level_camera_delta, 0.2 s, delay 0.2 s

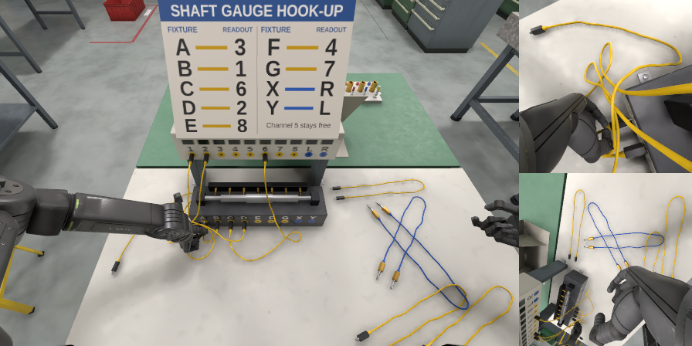R 438 438 232, -92 15 36, 17 99 1, 24, tips 13 14 90, 13 64 91, 5 37 62, -8 34 55, -18 33 50. L -171 717 306, 65 69 32, 67 -72 20, 0, tips 13 -33 91, 16 -46 92, 5 -38 52, -9 -36 47, -18 -35 43. Base. Head 0 53. Camera 752, 0 80 61, 100 0 0

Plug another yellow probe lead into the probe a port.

R500500500500500500501t500499501m500500500r500500500l501500499 L499500514t504487492i503512492m500500500r500500500l500500500 B500500500
